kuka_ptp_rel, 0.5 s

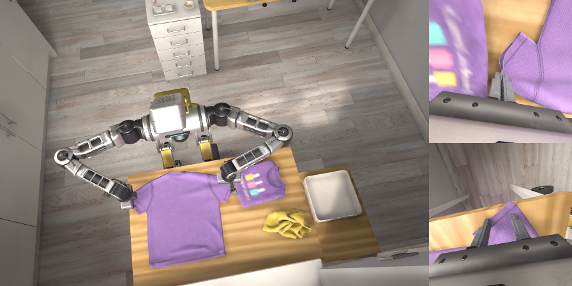R joints 103 78 -107 131 -91 84 -37, 321 -291 14, 0 0 -100, -100 0 0, 44. L joints 95 58 -95 131 -88 88 -115, 328 198 34, 0 1 -100, -13 -99 -1, 3. Torso joints 233. Base. Camera 727 109 1459, -40 4 -91, 19 98 -4

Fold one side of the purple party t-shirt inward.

R: PTP_REL {A1 -0.07, A2 1.17, A3 0.11, A4 1.65, A5 -0.29, A6 0.29, A7 0.53}
L: PTP_REL {A1 -0.06, A2 2.57, A3 0.42, A4 5.85, A5 -0.31, A6 0.15, A7 8.16}
L: GRIP(5.8)
